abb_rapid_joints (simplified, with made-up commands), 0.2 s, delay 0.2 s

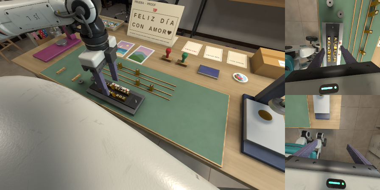R joints 169 70 -124 118 -49 115 -131, 270 -336 1039, 0 0 -100, 0 -100 0, 128. L joints 99 82 -88 133 -81 97 -21, 311 323 835, 0 -1 -100, 96 29 -1, 68. Torso joints 217. Base. Head 35 53. Camera 131 42 1178, 49 35 -80, 58 -82 0
T_ROB_R: MoveAbsJ [168.8,70.2,-124.2,117.5,-48.7,115.2,-131.0], v10, fine, tool0;
T_ROB_R: g_MoveTo 128.0;
T_ROB_L: MoveAbsJ [99.0,81.9,-87.7,133.0,-81.0,97.2,-21.4], v10, fine, tool0;
T_ROB_L: g_MoveTo 68.4;
Set_torso [217.5];
Set_base [0.0,0.0,0.0];
Set_head [35.1,53.0];

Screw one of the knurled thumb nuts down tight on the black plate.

T_ROB_L: MoveAbsJ [97.7,86.4,-85.6,129.2,-81.5,99.0,8.9], v100, fine, tool0;
T_ROB_L: g_MoveTo 44.4;
Set_base [-0.1,0.0,0.0];
